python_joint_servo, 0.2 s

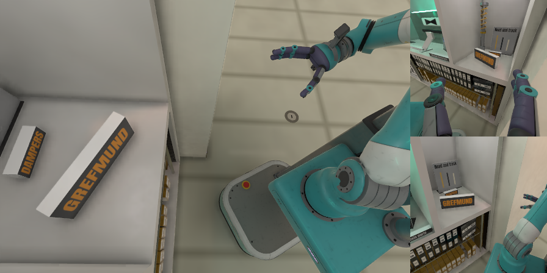R joints 126 26 112 9 134 -108, 75 -298 251, 99 -2 -14, -1 -100 5, 106, tips 0 -63 122, 10 62 123, -10 62 123. Torso joints 464. Camera 441 -93 641, -23 -34 -91, -89 46 6
arm.servo_j([2.191, 0.459, 1.956, 0.149, 2.330, -1.883])
arm.gripper.move(0.106)
arm.move_thumb(0.000, -0.063, 0.122)
arm.move_index(0.010, 0.062, 0.123)
arm.move_middle(-0.010, 0.062, 0.123)
torso.move(0.464)

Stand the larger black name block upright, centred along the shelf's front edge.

arm.servo_j([2.048, 0.390, 2.012, 0.341, 2.094, -1.731])
